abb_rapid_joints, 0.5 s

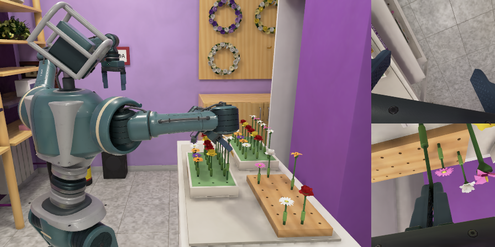R joints 98 58 -107 113 48 -96 110, 503 -377 225, 40 -58 -71, 81 58 -1, 4. L joints 140 39 -104 100 131 -102 60, 373 164 465, 0 0 -100, 0 100 0, 110. Torso joints 492. Base. Camera -521 -837 639, 80 54 -26, 55 -83 0
T_ROB_R: MoveAbsJ [98.1,58.2,-106.6,112.5,47.9,-95.6,109.9], vmax, fine, tool0;
T_ROB_R: g_MoveTo 3.7;
T_ROB_L: MoveAbsJ [140.3,39.0,-104.3,99.7,131.0,-101.8,60.2], vmax, fine, tool0;
T_ROB_L: g_MoveTo 110.0;
Set_torso [491.5];
Set_base [0.0,0.0,0.0];

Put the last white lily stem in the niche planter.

T_ROB_R: MoveAbsJ [93.1,57.0,-108.6,110.6,43.8,-91.9,113.3], vmax, fine, tool0;
T_ROB_R: g_MoveTo 0.0;
T_ROB_L: MoveAbsJ [140.0,38.9,-104.5,100.1,130.7,-101.3,60.3], vmax, fine, tool0;
Set_torso [495.1];
Set_base [-0.1,0.0,0.0];
